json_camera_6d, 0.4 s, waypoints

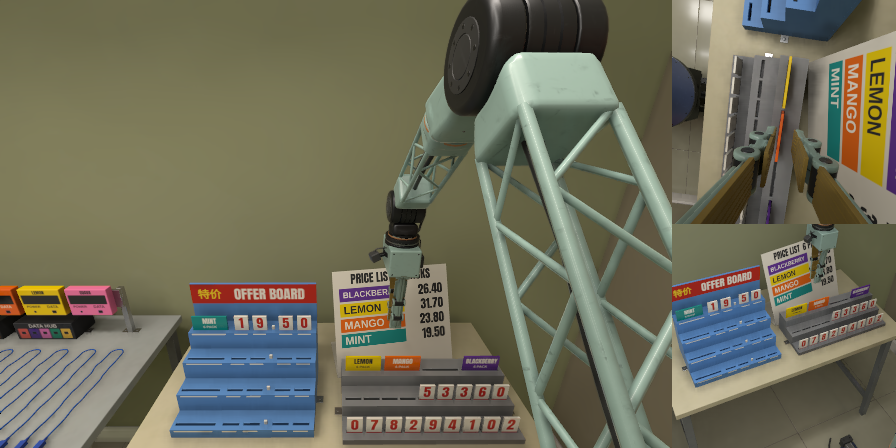R 172 273 901, -2 94 34, 0 -34 94, 24. Base. Camera 858, 0 -94 -34
{"arm": {"position": [0.172, 0.273, 0.901], "rotation": [-1.000, -0.015, -0.010, -0.005, -0.340, 0.940], "gripper": 0.024}, "base": [0.000, 0.000, 0.000]}

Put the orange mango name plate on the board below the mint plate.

{"arm": {"position": [0.206, 0.376, 0.932], "rotation": [-1.000, -0.003, -0.005, -0.003, -0.341, 0.940], "gripper": 0.024}, "base": [0.000, 0.000, 0.000]}
